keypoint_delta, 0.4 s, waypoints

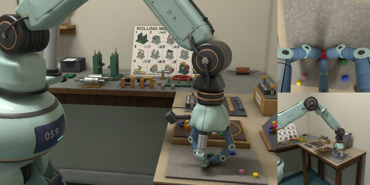R 161 363 723, 0 100 0, 48 0 87, 12, tips 0 -14 133, 12 7 134, -12 7 134. Camera 367, 0 25 97, 100 1 0

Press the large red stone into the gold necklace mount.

R500488501506501510494501489t500503497i494497495m506497495
